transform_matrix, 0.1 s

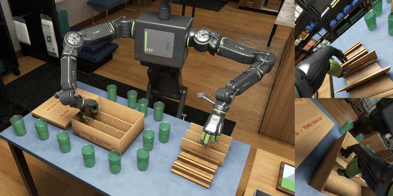R 463 -245 81, -2 14 -99, -98 18 5, 48, tips 15 15 125, 24 79 125, 6 79 125, -10 40 66, -22 39 59. L 474 350 127, 4 0 -100, -98 18 -4, 20, tips 15 -30 124, 24 -64 125, 7 -65 126, -10 -40 66, -21 -39 60. Base. Camera 1361 344 981, -77 -24 -60, -33 95 3
right matrix: -0.180 -0.983 -0.022 0.463 -0.975 0.175 0.138 -0.245 -0.132 0.046 -0.990 0.081; gripper: 0.048; thumb: 0.015 0.015 0.125; index: 0.024 0.079 0.125; middle: 0.006 0.079 0.125; ring: -0.010 0.040 0.066; little: -0.022 0.039 0.059
left matrix: -0.184 -0.982 0.044 0.474 -0.983 0.184 -0.004 0.350 -0.004 -0.044 -0.999 0.127; gripper: 0.020; thumb: 0.015 -0.030 0.124; index: 0.024 -0.064 0.125; middle: 0.007 -0.065 0.126; ring: -0.010 -0.040 0.066; little: -0.021 -0.039 0.060
base: 0.000 0.000 0.000

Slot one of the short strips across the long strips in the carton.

right matrix: -0.180 -0.983 -0.021 0.463 -0.975 0.175 0.140 -0.245 -0.134 0.046 -0.990 0.081; gripper: 0.049; little: -0.021 0.039 0.059
left matrix: -0.185 -0.982 0.030 0.474 -0.983 0.185 0.000 0.348 -0.006 -0.030 -1.000 0.124; middle: 0.007 -0.064 0.126; little: -0.021 -0.039 0.059
